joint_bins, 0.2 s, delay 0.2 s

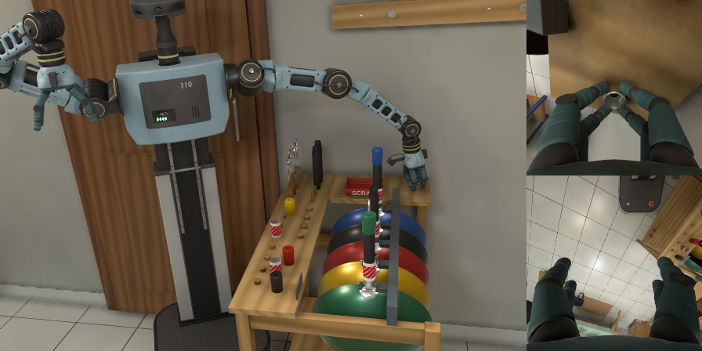R joints 153 59 -118 106 127 -109 -44, 369 -271 493, 0 0 -100, 0 100 0, 112, tips 19 -66 131, 19 66 131, -19 66 131, -19 -66 131. L joints 34 85 -118 37 -9 40 92, 121 789 19, 2 16 -99, -99 10 0, 12, tips 19 14 132, 19 -14 132, -19 -11 132, -19 12 132. Torso joints 734. Base. Camera 1674 -40 847, -90 16 -40, 21 97 -8

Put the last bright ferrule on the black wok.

128 129 128 128 128 128 128 255 128 128 128 128 128 128 128 128 128 128 128 128 144 158 148 159 74 130 154 0 128 126 127 128 131 127 128 130 127 128 125 127 128 128 128 128
